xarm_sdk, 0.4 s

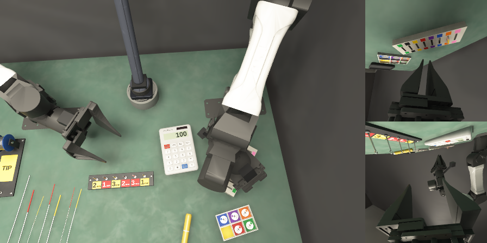R 206 -72 112, 45 88 -18, -89 44 -6, 75. L 279 273 66, 34 47 -81, -53 81 25, 13. Camera 393 120 701, -38 1 -92, 6 100 -2
right.set_servo_cartesian([206.1, -72.1, 111.8, -161.5, 79.2, -98.1])
right.set_gripper_position(850)
left.set_servo_cartesian([279.1, 273.5, 66.1, 163.0, 31.9, -155.9])
left.set_gripper_position(147)

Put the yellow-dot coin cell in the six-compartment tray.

right.set_servo_cartesian([206.0, -72.0, 111.8, -161.5, 79.2, -98.1])
left.set_servo_cartesian([244.6, 291.9, 61.9, 173.6, 32.1, -137.5])
